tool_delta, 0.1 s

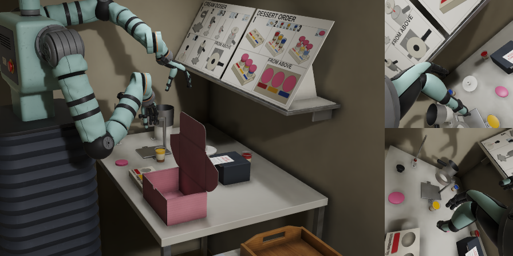R -156 576 1699, 0 100 -1, 31 1 95, 41, tips 13 16 104, 18 67 105, 3 71 105. L -50 459 1800, 0 100 0, -84 0 -55, 81, tips 13 10 103, 18 -89 104, 3 -89 105. Base. Camera 765, 0 33 94, 100 -1 0

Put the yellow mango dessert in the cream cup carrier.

R507546522499500485519t500487499i500508499m500503500 L500499500500500500500
